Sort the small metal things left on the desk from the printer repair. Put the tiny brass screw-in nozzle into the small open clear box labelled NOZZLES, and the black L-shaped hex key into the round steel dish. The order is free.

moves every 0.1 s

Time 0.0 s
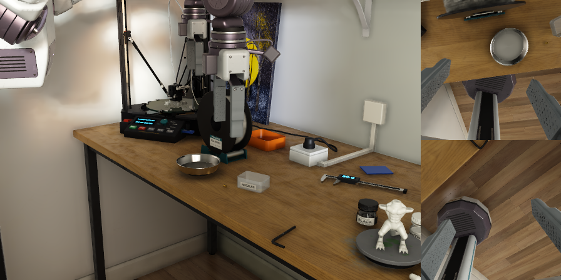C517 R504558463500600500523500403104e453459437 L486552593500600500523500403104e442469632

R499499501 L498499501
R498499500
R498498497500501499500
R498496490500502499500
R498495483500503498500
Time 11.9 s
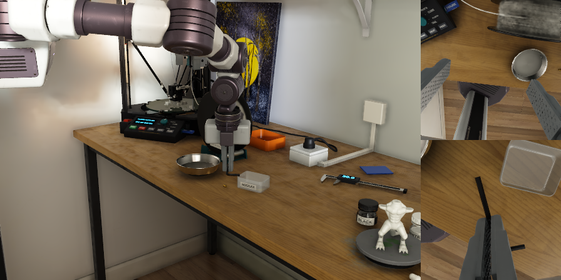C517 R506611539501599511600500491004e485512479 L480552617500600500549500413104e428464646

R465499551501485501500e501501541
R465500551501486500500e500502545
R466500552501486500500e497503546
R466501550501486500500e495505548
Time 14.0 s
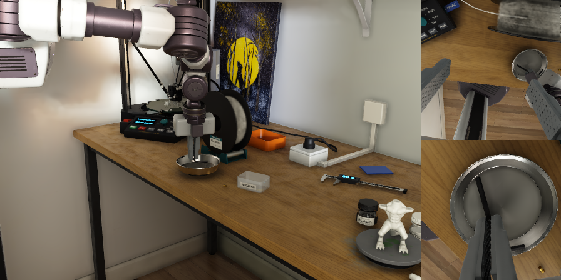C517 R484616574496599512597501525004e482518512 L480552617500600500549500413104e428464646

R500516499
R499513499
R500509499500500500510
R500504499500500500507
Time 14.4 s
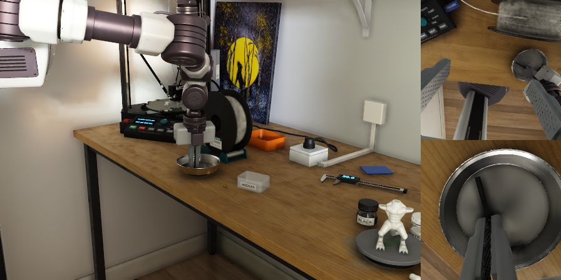C517 R485623574497599512597500525007e481522513 L480552617500600500549500413104e428464646

R499501499
hold
hold
hold
R500491498500499500500
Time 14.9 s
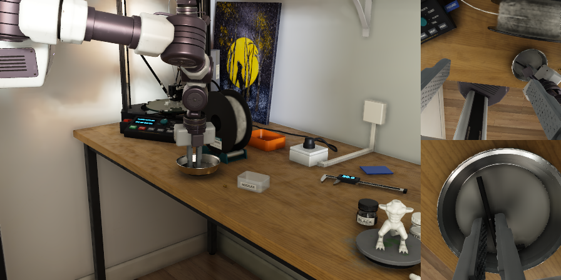C517 R485623574497599512597500525013e481522513 L480552617500600500549500413104e428464646

R502482495500498500509
R511473484498493499500
R520471473497488497500e508471488
R530478462496484497500
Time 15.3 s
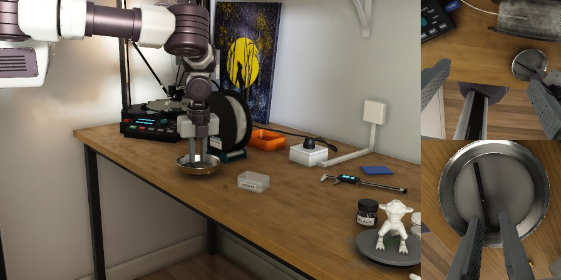C517 R489615569498600510594499533022e483514509 L480552618500600500549500413104e428464646

R534488456495483497500
R536498454495483498500
R534502457495483498500
R525507467496487499500
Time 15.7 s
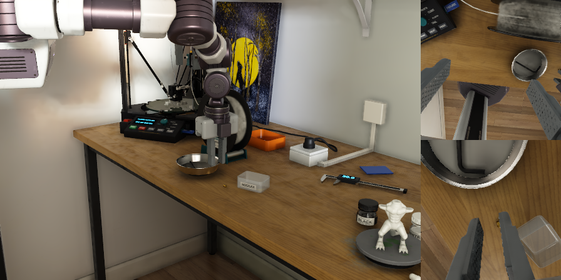C517 R503613552499600503584499554022e485509501 L480552617500600500549500413104e428464646

R516509479497492499500
R506507489498496499500
hold
hold
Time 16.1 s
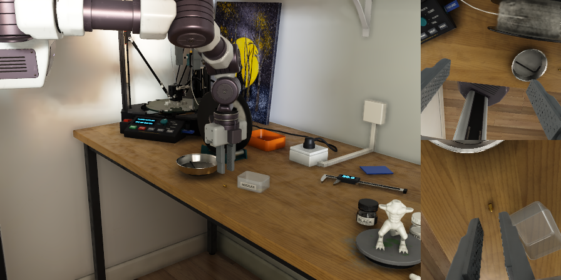C517 R507615546500600500579500561022e485510500 L480552617500600500549500413104e428464646

R499499499
hold
R499504499
R499512500
R499520500
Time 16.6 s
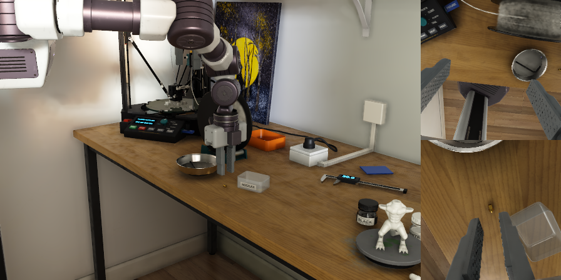C517 R507617546500600500579500561022e485511501 L480552617500600500549500413104e428464646

R499523500501499500500
R499520499
R499515499
R499509500500500500492
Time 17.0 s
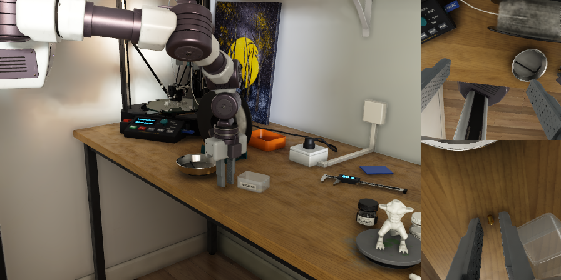C517 R507626546500600500579500562022e484517502 L480552617500600500549500413104e428464646

R499506499
R499503499
hold
hold
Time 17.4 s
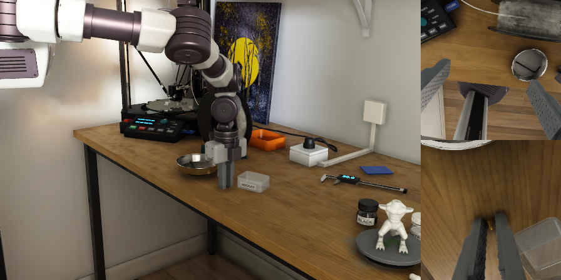C517 R507627546500600500579500561014e484519503 L480552617500600500549500413104e428464646

R499500499500500500486
hold
hold
hold
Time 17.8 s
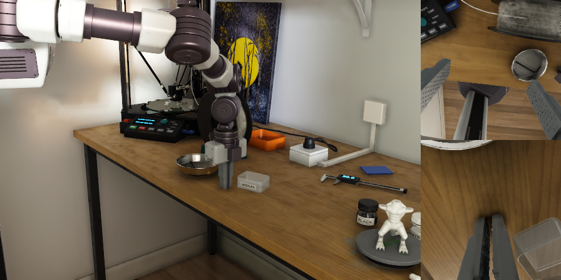C517 R507628546500600500579500561007e484519503 L480552617500600500549500413104e428464646

hold
hold
hold
hold
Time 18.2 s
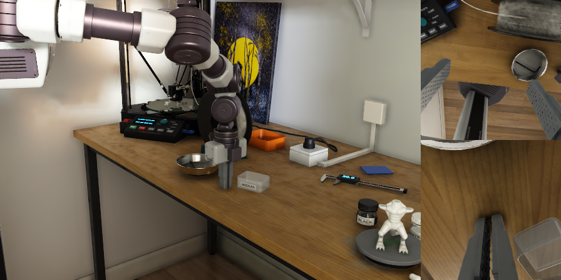C517 R507627546500600500579500562006e484519503 L480552617500600500549500413104e428464646

hold
hold
R499492499e500493502
R499484499
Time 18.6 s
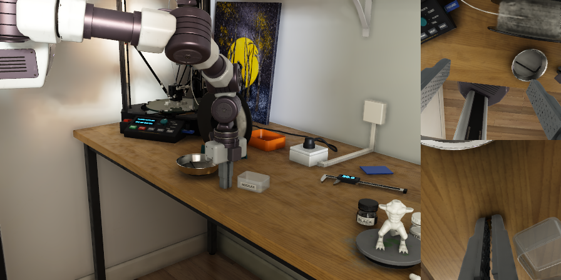C517 R507627546500600500579500562006e484518503 L480552617500600500549500413104e428464646

R500472499
R502466499500499500500
R516468498500493500500
R530477498500487500500
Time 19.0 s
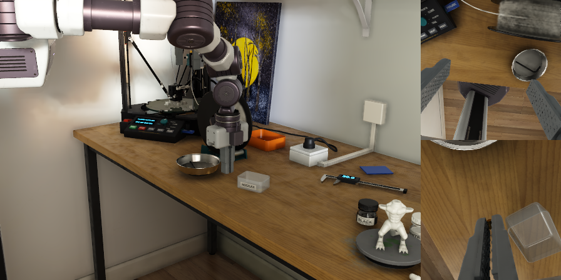C517 R509615546500600500577500564006e485509501 L480552617500600500549500413104e428464646

R540489498500485500500
R540498498500486500500
R530506498500489499500e493520526
R516509499500493499500e492524519
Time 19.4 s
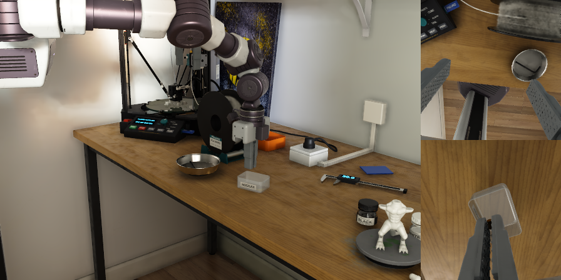C517 R524613546499600500563500577006e483511510 L480552618500600500549500413104e428464646

R504508498
R500503498
hold
hold
